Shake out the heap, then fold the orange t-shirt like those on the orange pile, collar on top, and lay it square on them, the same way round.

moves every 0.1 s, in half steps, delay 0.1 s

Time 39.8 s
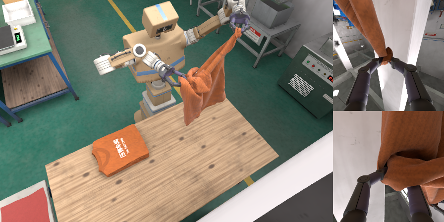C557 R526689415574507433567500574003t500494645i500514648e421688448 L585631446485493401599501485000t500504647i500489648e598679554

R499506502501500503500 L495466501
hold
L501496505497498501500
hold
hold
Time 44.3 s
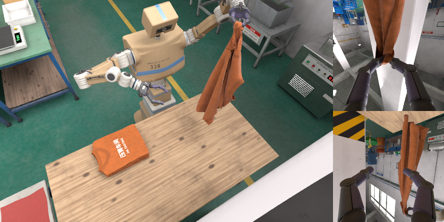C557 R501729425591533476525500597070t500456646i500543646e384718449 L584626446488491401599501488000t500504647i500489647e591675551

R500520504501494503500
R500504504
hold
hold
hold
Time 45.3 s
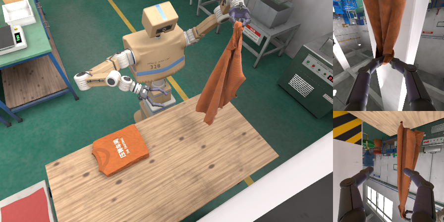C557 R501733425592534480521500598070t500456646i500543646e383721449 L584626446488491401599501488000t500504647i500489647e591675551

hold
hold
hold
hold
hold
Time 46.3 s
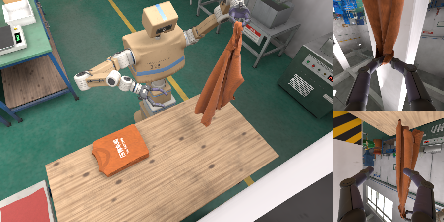C557 R501733425592534480521500598070t500456646i500543646e383721449 L584626446488491401599501488000t500504647i500489647e591675551

hold
hold
hold
hold
hold
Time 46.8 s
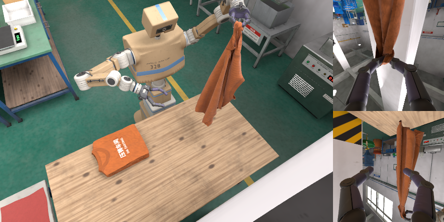C557 R501733425592534480521500598070t500456646i500543646e383721449 L584626446488491401599501488000t500504647i500489647e591675551

hold
hold
hold
hold
hold
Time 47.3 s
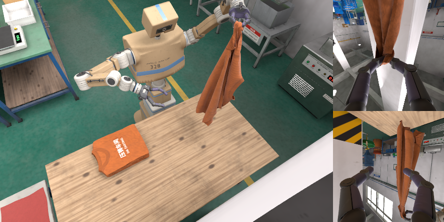C557 R501733425592534480521500598070t500456646i500543646e383721449 L584626446488491401599501488000t500504647i500489647e591675551

hold
hold
hold
hold
hold
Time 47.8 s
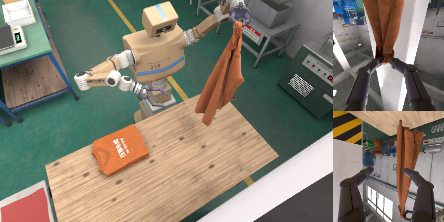C557 R501733425592534480521500598070t500456646i500543646e383721449 L584626446488491401599501488000t500504647i500489647e591675551

hold
hold
hold
hold
hold
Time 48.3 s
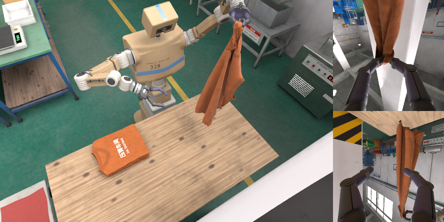C557 R501733425592534480521500598070t500456646i500543646e383721449 L584626446488491401599501488000t500504647i500489647e591675551

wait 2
R503504502500496500500 L498498508500504500500
R509512501500492500500 L496500511499510502500
R514520499500488500500 L496504514497516501500
R518526497500484500500 L494506517497520501500
R518530497500482500500 L492506521496524502500
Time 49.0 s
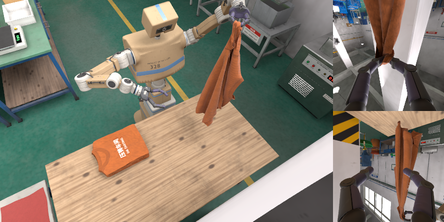C557 R502736424593534485516500599070t500456646i500543646e384722448 L583626447482491402598501481000t500504647i500489647e593676552

R518530497500482500500 L492506521496524502500
R518528497498482499500 L490506520496522502500
R518528497498482499500 L489506519496524502500
R518528497500482500500 L491506518497524501500
R518530497500482500500 L490506520497524501500
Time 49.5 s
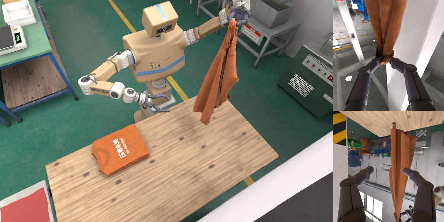C557 R508744423594534501499501600070t500456646i500543646e389726444 L580629451462487408592502461000t500504647i500489647e600681552

R518530497500484500500 L489506519496522502500
R518528497500484500500e534504483 L489506519496522502500
R518528497500482500500e535500481 L491506518496524502500
R518526497500482500500e539504482 L491506518496524502500
R518528497500484500500 L490508517497524501500
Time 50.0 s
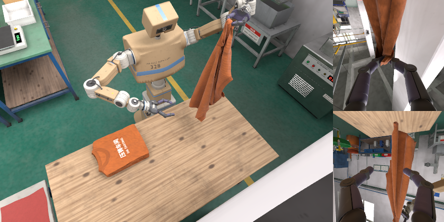C557 R513753422592534516482500598070t500456646i500543646e397727440 L577631456444484419582502443000t500504647i500489648e603686550

R518530497500484500500 L487506518497522501500
R518528497500482500500 L487506518496522502500
R518528497500482500500 L489508519496524502500
R518530497500482500500 L489508519496524502500
R518530497500484500500 L487506518496522502500
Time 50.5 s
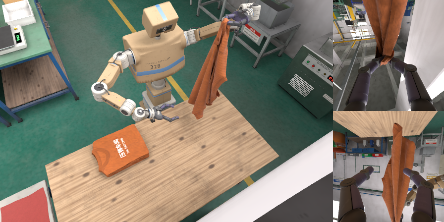C557 R518761421588534532466500594070t500456646i500543646e408730436 L575633460428481433568502427000t500504647i500489648e605689547

R518528497500484500500 L487506518496522502500
R518526497500484500500 L487506518497522501500
R515522498500486500500 L489506514497520501500
R510516499498490499500 L491504511497514501500
R503506502 L495500509
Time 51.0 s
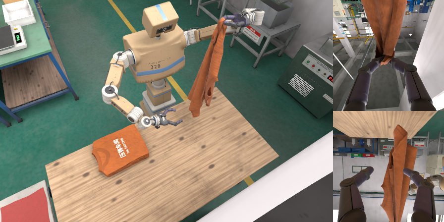C557 R523769420583534545452500588070t500456646i500543646e422732433 L572635464417478449553501415000t500504647i500489648e604691542

hold
R498496503500500500500 L495498504500502500500
hold
hold
hold
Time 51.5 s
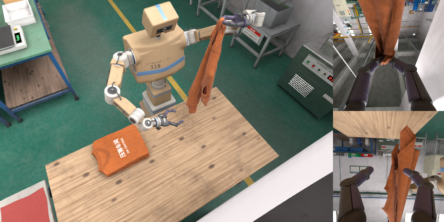C557 R523770419582534547450500587070t500456646i500543646e424733433 L571635464415478452550500413000t500504647i500489648e603691541

L497498505
R497496505
hold
hold
hold
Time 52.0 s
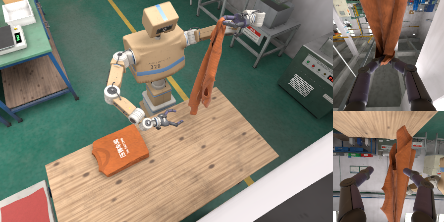C557 R523770420582534547450500587070t500456646i500543646e424733433 L571635464415478452550500413000t500504647i500489648e603691541

hold
R498498503
hold
hold
hold
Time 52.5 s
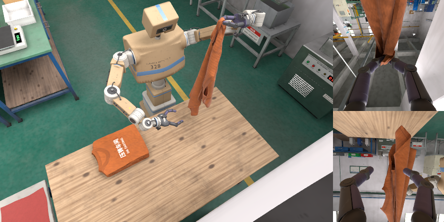C557 R523771420582534547450500587070t500456646i500543646e424733433 L571635464415478452550500413000t500504647i500489648e603691541

hold
hold
hold
hold
hold
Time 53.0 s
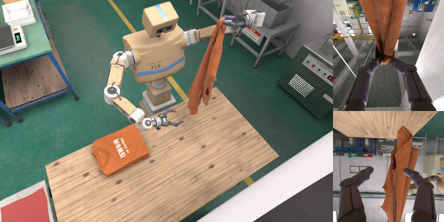C557 R523771420582534547450500587070t500456646i500543646e424733433 L571635464415478452550500413000t500504647i500489648e603691541

hold
hold
hold
hold
hold
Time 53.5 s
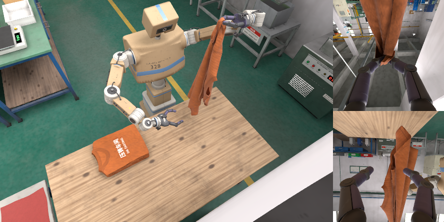C557 R523771420582534547450500587070t500456646i500543646e424733433 L571635464415478452550500413000t500504647i500489648e603691541

hold
hold
hold
hold
hold
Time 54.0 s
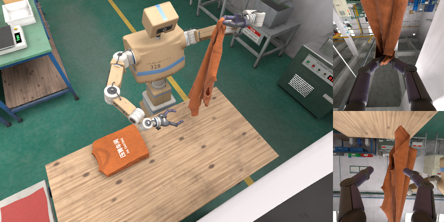C557 R523771420582534547450500587070t500456646i500543646e424733433 L571635464415478452550500413000t500504647i500489648e603691541

hold
hold
hold
hold
hold
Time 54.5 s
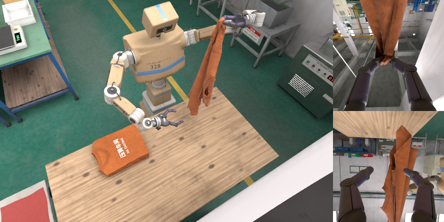C557 R523771420582534547450500587070t500456646i500543646e424733433 L571635464415478452550500413000t500504647i500489648e603691541

hold
hold
hold
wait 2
R505498510502498497500t500508500i500492500
R515498518505498491500t500512500i500488500
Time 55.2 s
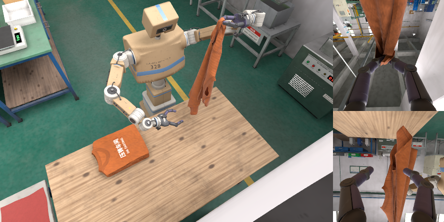C557 R523770420582534547450500587070t500456646i500543646e424733433 L571635464415478452550500413000t500504647i500489648e603691541

R527498528507498488500t500512500i500488500
R534500537509496485500t500511500i500489500
R537500539510496483500t500509498i500487497
R537500539511496481500t500504500i500496500
R537500539511496481500t500510497i500486496
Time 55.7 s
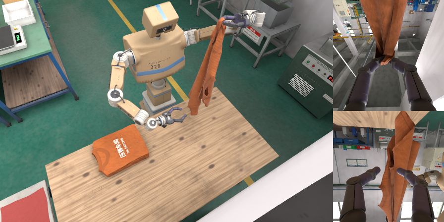C557 R532771428583519552447500585035t500474645i500525645e427740434 L571635464415478452550500413000t500504647i500489648e603691541

R536500538511496481500t500519494i500474491
R528498531509496485500t500498500i500503501
R519498523506498490500t500491503i500511504
R510498515503498495500
hold
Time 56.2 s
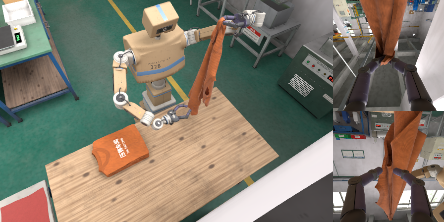C557 R540771435583504556444500583029t500476645i500521646e434750436 L572635464415478452550500413000t500504647i500489648e603691541

hold
hold
hold
R501488505500502500500
R506480513
R514470520500504500500
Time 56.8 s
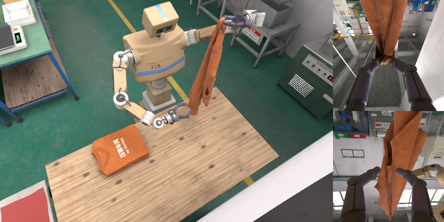C557 R541769436583504555445500583036t500473646i500526647e434750436 L572635464415478452550500413000t500504647i500489648e603691541

R519464526501506498500
R523464528501506498500
R528468531500506500500
R534474530500506500500
R536482529500506500500
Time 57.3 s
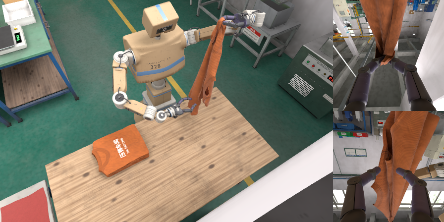C557 R548761443586503551449500586036t500473646i500526647e433749435 L571635464415478452550500413000t500504647i500489648e603691541

R537488527
R538492525
R531496521
R521496515
R508496510
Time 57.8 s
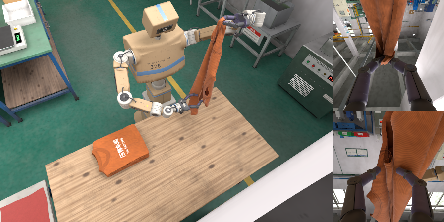C557 R558760449587503550450500587036t500473646i500526647e441749436 L572636464415478452550500413000t500504647i500489648e603691541

hold
hold
R497498501
hold
hold
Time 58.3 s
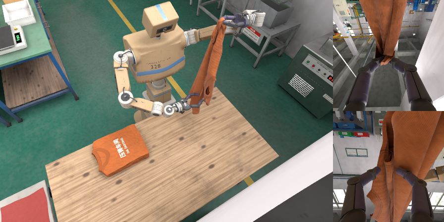C557 R559760449587503549451500587036t500473646i500526647e442749437 L572635464415478452550500413000t500504647i500489648e603691541

hold
hold
hold
hold
hold
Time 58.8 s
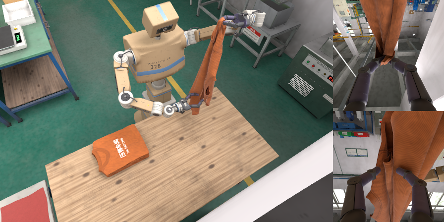C557 R559760449587503549451500587036t500473646i500526647e442749437 L572635464415478452550500413000t500504647i500489648e603691541

hold
hold
hold
hold
hold
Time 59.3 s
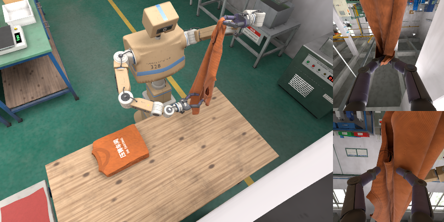C557 R559760449587503549451500587036t500473646i500526647e442749437 L572635464415478452550500413000t500504647i500489648e603691541

hold
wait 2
Rt500502500i500499500
R502496504t500506500i500495500
R507496504
R510498503t500505500i500495500
